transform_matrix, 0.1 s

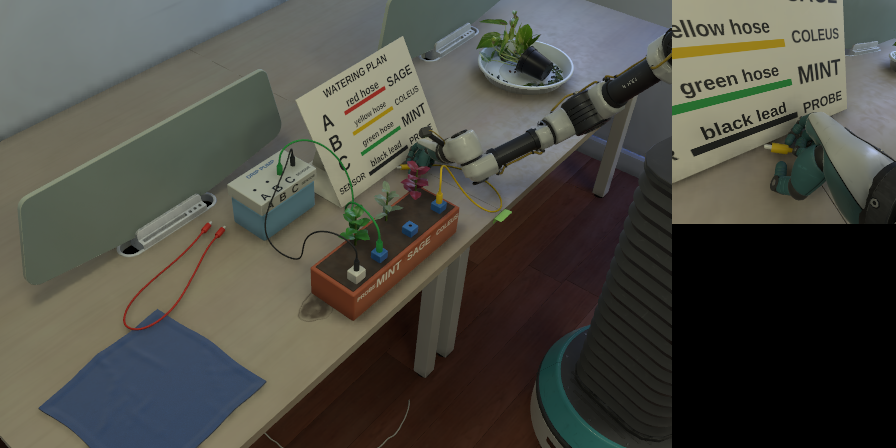R 375 -654 1, 48 -28 -83, -50 -86 0, 16, tips 17 25 106, 17 68 108, 7 44 74, -10 40 66, -21 39 59. Base. Camera 1427 603 1296, -40 -62 -68, -84 55 0
matrix: 0.720 -0.502 0.479 0.375 -0.418 -0.865 -0.278 -0.654 0.554 0.000 -0.833 0.001; gripper: 0.016; thumb: 0.017 0.025 0.106; index: 0.017 0.068 0.108; middle: 0.007 0.044 0.074; ring: -0.010 0.040 0.066; little: -0.021 0.039 0.059
base: 0.000 0.000 0.000

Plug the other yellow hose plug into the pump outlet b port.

matrix: 0.718 -0.502 0.482 0.375 -0.419 -0.865 -0.277 -0.654 0.556 -0.004 -0.831 -0.002; gripper: 0.009; thumb: 0.018 0.030 0.106; index: 0.018 0.063 0.108; little: -0.021 0.039 0.060
